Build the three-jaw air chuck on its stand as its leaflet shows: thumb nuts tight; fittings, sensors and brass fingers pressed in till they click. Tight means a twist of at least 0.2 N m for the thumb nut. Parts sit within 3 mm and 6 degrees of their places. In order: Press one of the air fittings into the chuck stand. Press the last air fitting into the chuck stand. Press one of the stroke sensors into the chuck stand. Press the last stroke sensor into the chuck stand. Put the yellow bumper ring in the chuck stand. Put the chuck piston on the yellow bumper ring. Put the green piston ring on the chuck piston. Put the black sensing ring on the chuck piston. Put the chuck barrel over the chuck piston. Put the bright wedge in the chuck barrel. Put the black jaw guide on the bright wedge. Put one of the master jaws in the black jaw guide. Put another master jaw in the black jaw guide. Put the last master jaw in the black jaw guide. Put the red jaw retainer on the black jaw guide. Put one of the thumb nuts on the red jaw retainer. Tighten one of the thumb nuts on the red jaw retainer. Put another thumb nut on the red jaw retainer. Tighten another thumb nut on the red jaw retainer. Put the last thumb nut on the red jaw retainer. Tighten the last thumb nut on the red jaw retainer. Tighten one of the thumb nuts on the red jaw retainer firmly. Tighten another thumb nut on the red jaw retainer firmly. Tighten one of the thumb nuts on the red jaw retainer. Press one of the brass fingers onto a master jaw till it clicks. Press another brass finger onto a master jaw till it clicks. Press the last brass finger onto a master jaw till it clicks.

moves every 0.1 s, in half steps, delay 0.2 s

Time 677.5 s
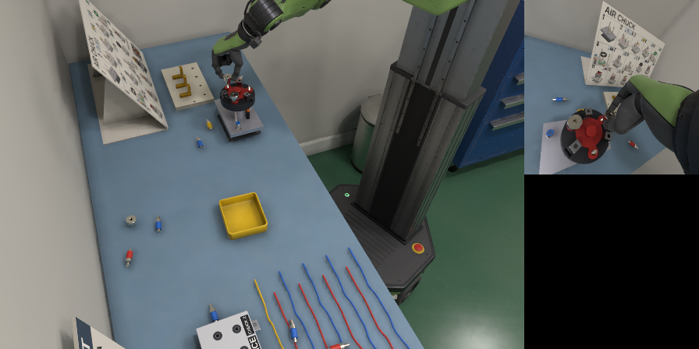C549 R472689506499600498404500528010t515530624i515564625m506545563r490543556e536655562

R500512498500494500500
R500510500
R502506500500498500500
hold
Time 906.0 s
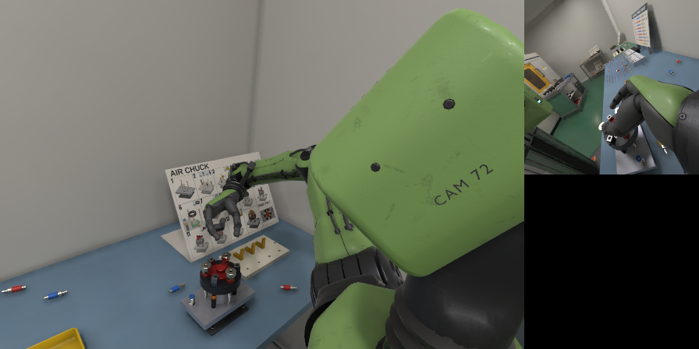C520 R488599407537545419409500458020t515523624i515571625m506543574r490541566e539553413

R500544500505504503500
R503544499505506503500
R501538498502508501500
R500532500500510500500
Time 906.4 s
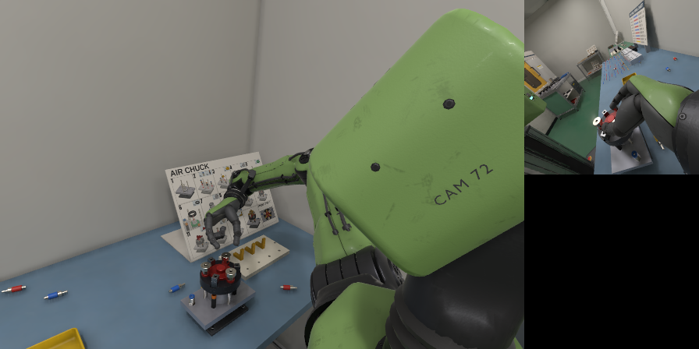C520 R488606407535547419408500460020t515523624i515571625m506543574r490541566e539555413

R502524501500508500500
R499514502
R497504501502502501500
hold
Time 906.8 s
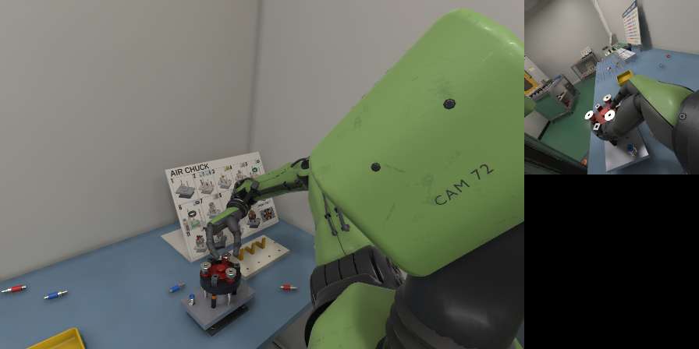C520 R489613407530548417406500466020t515523624i515571625m506543574r490541566e541558413

R500500500
hold
hold
Rt500499500i499501500
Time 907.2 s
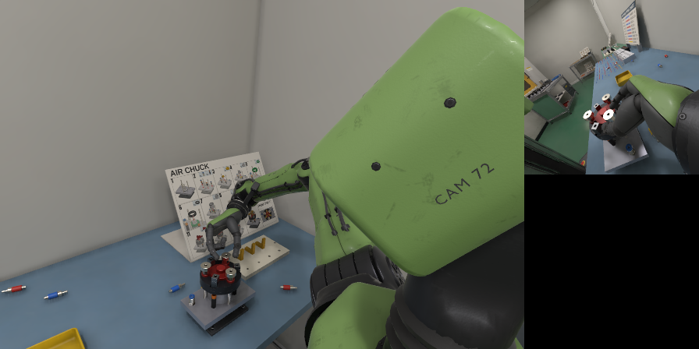C520 R488614407529548417406500467019t515523624i515571625m506543574r490541566e542558414

Rt500507499i500494499m500500499r500500499
Rt502521495i502480495m500500497r500500497
Rt504535487i505466487
Rt505539481i507463480m500500497r500500497
Rt503532486i505469486m500500497r500500497
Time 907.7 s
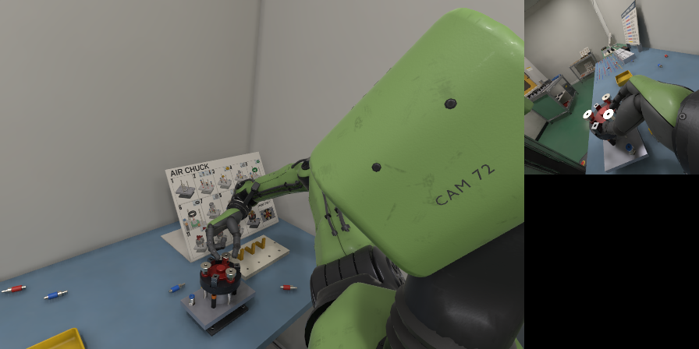C520 R488614407529548417406500467009t515530623i516564624m506543572r490541565e542559414

Rt504534484i506468484m500500497
Rt504534484i506467484m500500497r500500497
Rt504535483i506466483m500500497r500501497
hold
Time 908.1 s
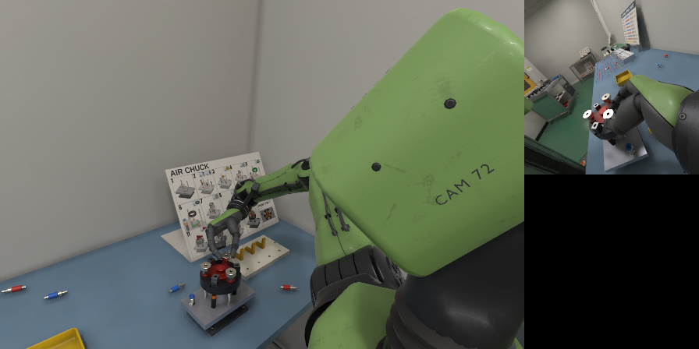C520 R488614407529548417406500467007t515531623i515563624m506543568r490541561e542558414

Rt505537482i507465482m500500497r500501497
Rt505537481i507464481
Rt505538480i507463480m500501498r500501498
Rm500501498
R501500498498502499500
R503500499493510497500
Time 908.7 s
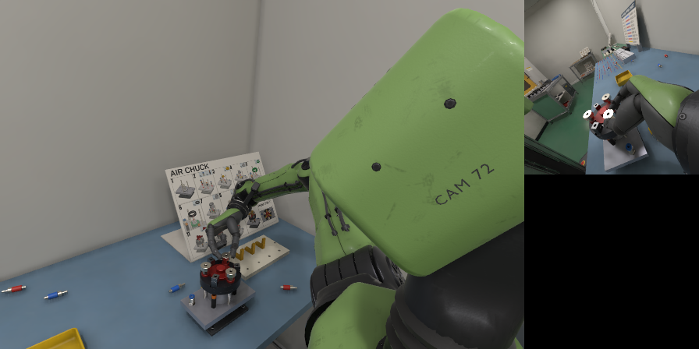C520 R489614407529548417406500467008t515531623i516563624m506544564r490542556e542558414

R504502502485518495500
R504504502480522495500
R504504502478522496500
R502504501478520496500t506536481i507461478m500501500r500501499
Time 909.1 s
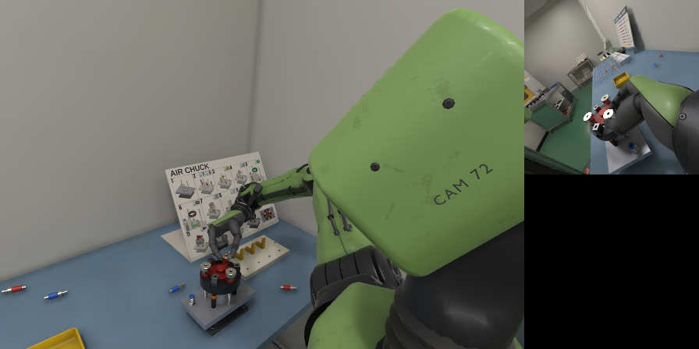C520 R489614407523541412403500475007t515532623i516564625m506544563r490543556e545561414

R500506500475520497500
R500506500475518497500
R500506500477516498500
R498504499485510499500t507534483
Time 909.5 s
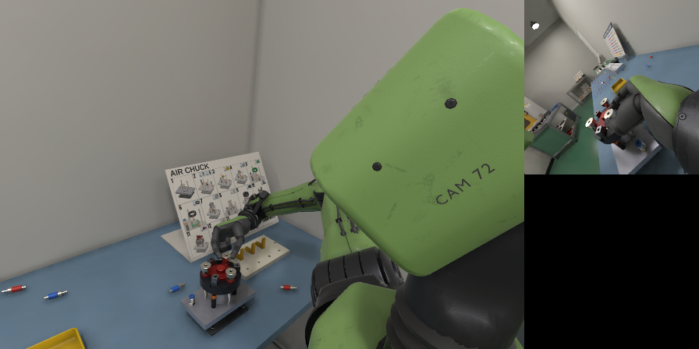C520 R489614407510525404401500489007t514533622i516565625m506545563r490543555e553570413

hold
hold
R500502496493504501500t504527489i505469486
R500504496485508499500t501510497i501489497
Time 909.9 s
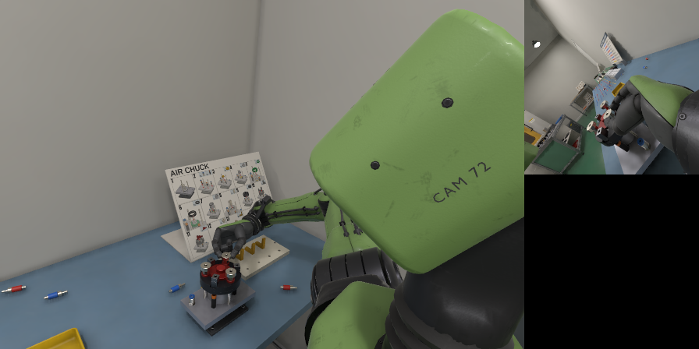C520 R489615408505516401400500495007t515533622i516564624m506545563r490544555e556577412

R500504496480508499500t500499500i500501500
R501504494482506500500t500498500i499502500
R500504496485504499500t500497500i500503500
R499502497489504499500
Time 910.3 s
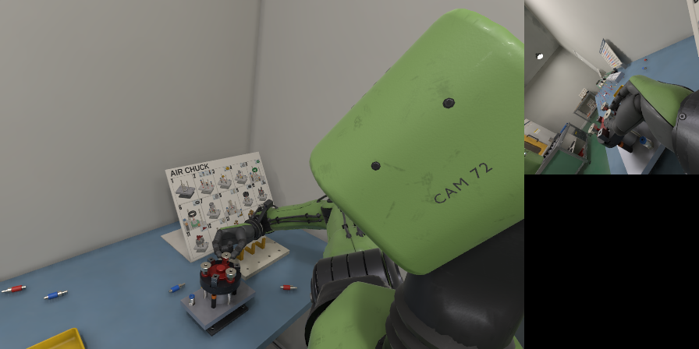C520 R489615408500505400400500500009t515531623i515566625m506545563r490544555e558582411

hold
Ri500499500
R501500498t500501499i500498500
hold
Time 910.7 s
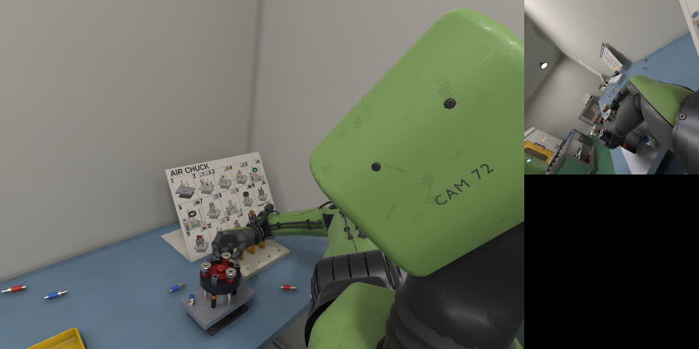C520 R489615408498499400400500502013t515529623i515567625m506545563r490544555e560586410

hold
Ri500499500
R500498500502500501500t500499500i500500499
R498496499511496501500
R497494496522492500500
R497494496527488500500
R496494498526488501500
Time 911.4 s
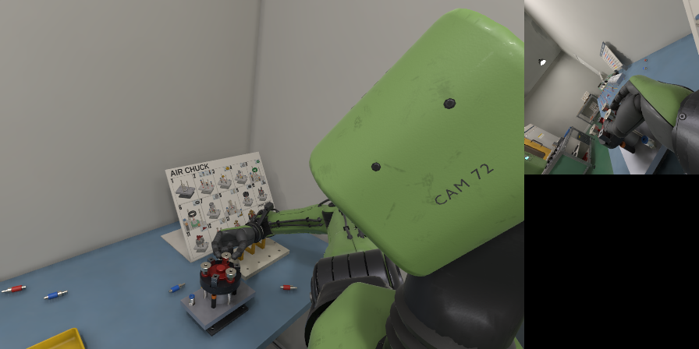C520 R489615408500504400400500500013t515528622i515567624m506545563r490544555e559585410

R498494499526486501500
R498494499526484501500t501496502i500504501m500498511r500497510
R496496498525482503500t501500502i500500501m500498510
R495496497524482505500t501505500i501495499m500499505r500498505
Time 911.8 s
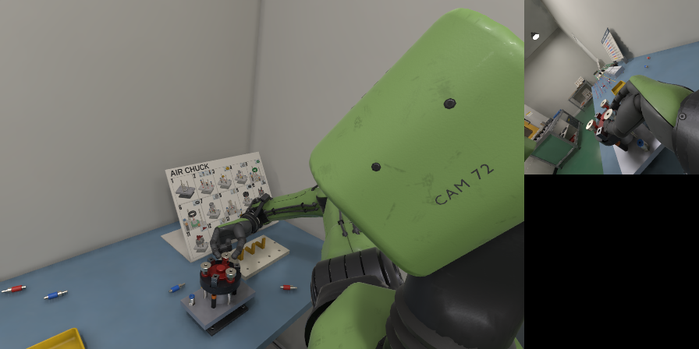C520 R489614407509524403400500490014t515528622i515567624m506545563r490543556e555574412

R497496496522480504500t500497501i500501501m500500502r500500503
R497496496521480503500m500500502r500500502
R496496498520478505500i499505501m500500502
R496496498517478506500m500501502
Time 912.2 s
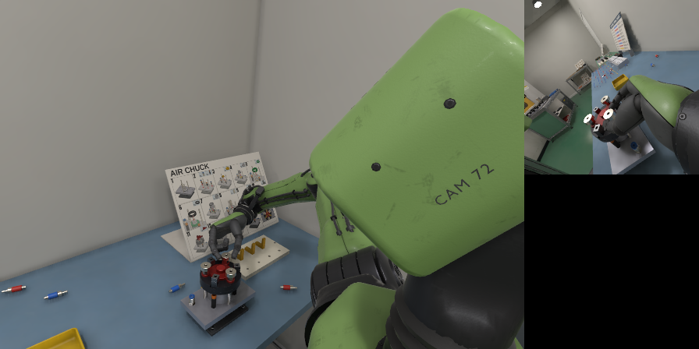C520 R489614407523542412403500475016t515525624i516569625m506543572r490540565e546562414

R497496496510486503500
hold
hold
Rt500505500i500498500
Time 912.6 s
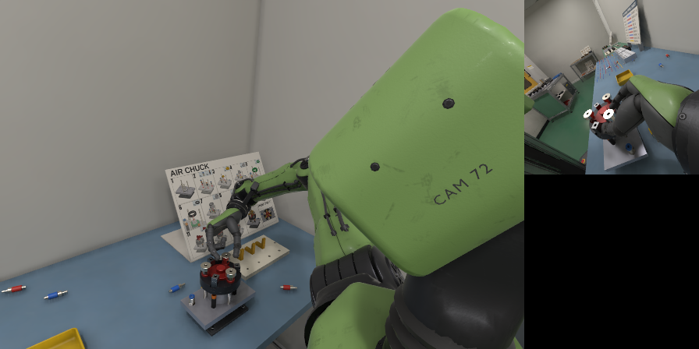C520 R489614407530549418406500465019t515523624i515569625m506544574r490541566e541558413

Rt500506500i500496500
R500500500
Rt500505500i500496500
Rt500504500i500496500
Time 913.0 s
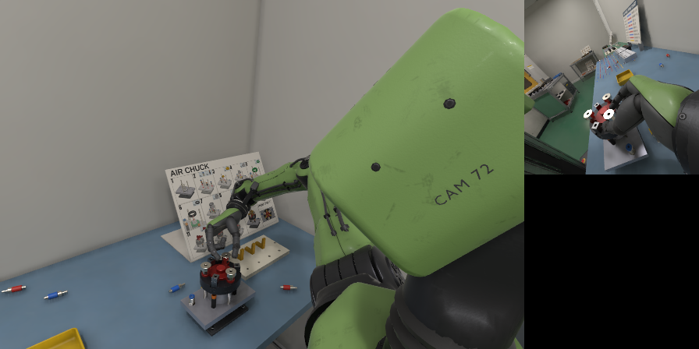C520 R488614407530549418406500465014t515527624i515568625m506544574r490541566e541558413

Rt500504500i500496500
Rt500508498i501492498
Rt502525491i504476491m500500497r500500497
Rt505539480i507463480
Rt506542477i508460477m500500497r500500497
Rt506542477i508459477m500500497r500500497
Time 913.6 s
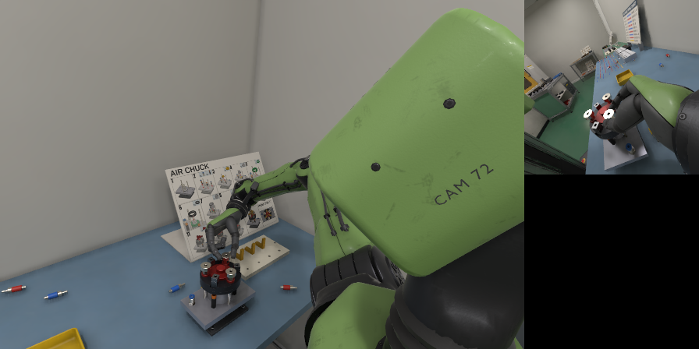C520 R489614407530549418406500465008t515531624i516564625m506544573r490541565e541558413

Rm500500497
Rm500500497r500500497
Rm500500497r500501497
hold
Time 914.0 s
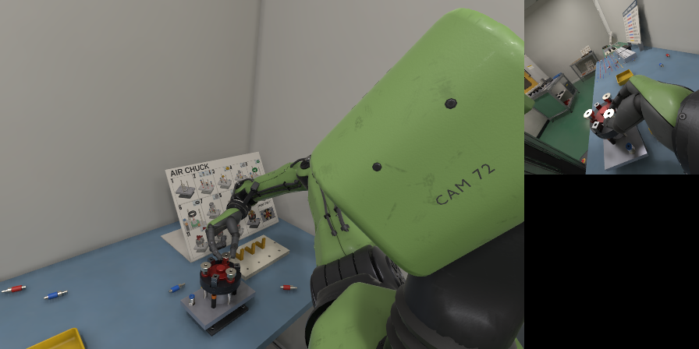C520 R489614407530549418406500465007t515532624i515564625m507544568r490541561e541558413

Rm500500497r500501497
hold
Rm500500497r500501498
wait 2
R501500498495508497500
R503502499487516496500
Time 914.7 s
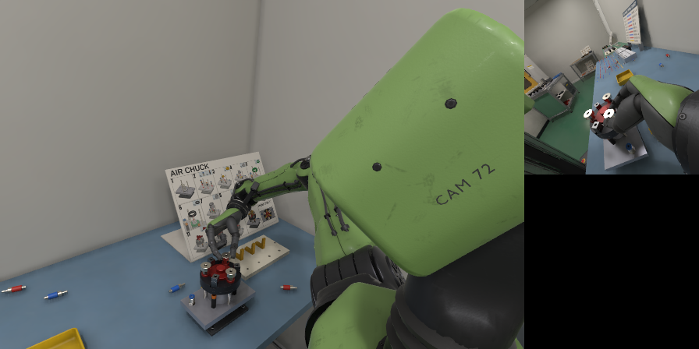C520 R489614407530549418406500465007t515532624i515564625m507544563r490543556e541558413

R504504497480520495500
R504504497478522494500
R504504497474522494500
R502506496475522497500t507539479i509457476m500501499r500501499
